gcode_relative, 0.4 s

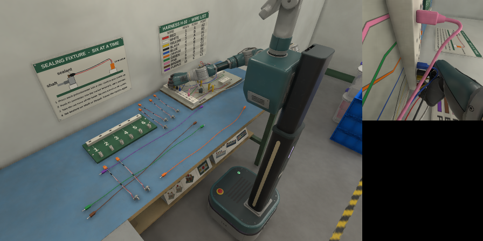R 642 67 852, 86 3 -51, 5 99 15, 0, tips 14 36 106, 18 56 110, 6 45 62, -10 43 55, -22 42 51. Base. Camera -303 884 1608, 55 -53 -65, -70 -72 -1

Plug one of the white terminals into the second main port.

G91 G1 X-0.4 Y1.7 Z7.4
